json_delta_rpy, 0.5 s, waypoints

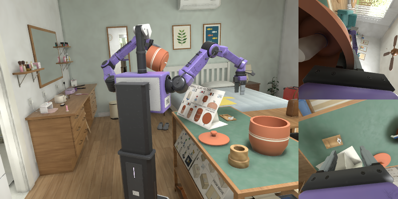R 450 -599 245, 0 0 -100, -89 -45 0, 72. L 468 25 595, 1 -94 -34, -1 -34 94, 14. Base. Camera -1153 -562 601, 89 39 -25, 38 -92 -6

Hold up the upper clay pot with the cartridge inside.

{"right": {"position": {"x": -3.3, "y": -1.8, "z": -0.2}, "rotation": {"roll": 0.1, "pitch": -0.2, "yaw": 0.0}}, "left": {"position": {"x": -2.5, "y": -1.6, "z": 3.8}, "rotation": {"roll": -0.3, "pitch": -0.4, "yaw": 0.0}, "grip": 0.00}, "base": {"forward": 0.0, "left": 0.0, "turn_left": 5.5}}
